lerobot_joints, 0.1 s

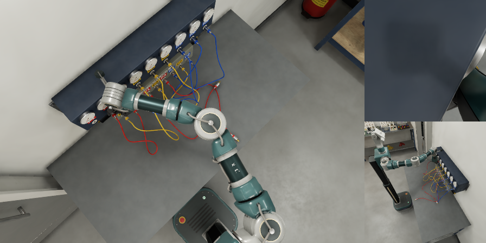R joints 96 20 -97 52 -85 82 -49, 717 -71 330, 19 63 -75, -5 -76 -65, 14, tips 13 31 124, 24 60 126, 7 60 125, -10 43 56, -22 42 51. Torso joints 866. Base. Camera 325 -87 1322, 16 -15 -97, -69 -72 0
{"j1.pos": 95.6, "j2.pos": 19.8, "j3.pos": -96.9, "j4.pos": 52.3, "j5.pos": -84.6, "j6.pos": 81.9, "j7.pos": -48.7, "grip.pos": 15, "thumb_x.pos": 13.0, "thumb_y.pos": 30.7, "thumb_z.pos": 123.9, "index_x.pos": 24.4, "index_y.pos": 60.0, "index_z.pos": 125.6, "middle_x.pos": 6.5, "middle_y.pos": 60.4, "middle_z.pos": 125.1, "ring_x.pos": -10.4, "ring_y.pos": 43.0, "ring_z.pos": 56.1, "little_x.pos": -22.1, "little_y.pos": 42.2, "little_z.pos": 50.8, "t1.pos": 866.1, "forward.pos": 0.0, "left.pos": 0.0, "turn_left.pos": 0.0}

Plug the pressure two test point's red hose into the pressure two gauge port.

{"j1.pos": 96.2, "j2.pos": 21.5, "j3.pos": -97.5, "j4.pos": 56.9, "j5.pos": -86.0, "j6.pos": 80.5, "j7.pos": -44.2, "grip.pos": 28, "thumb_x.pos": 14.5, "thumb_y.pos": 24.2, "thumb_z.pos": 123.4, "index_x.pos": 24.4, "index_y.pos": 67.6, "index_z.pos": 124.6, "middle_x.pos": 6.5, "middle_y.pos": 67.3, "middle_z.pos": 124.5, "ring_x.pos": -10.4, "ring_y.pos": 42.5, "ring_z.pos": 59.1, "little_x.pos": -21.6, "little_y.pos": 40.6, "little_z.pos": 53.8, "t1.pos": 866.1, "forward.pos": 0.0, "left.pos": 0.0, "turn_left.pos": 0.0}
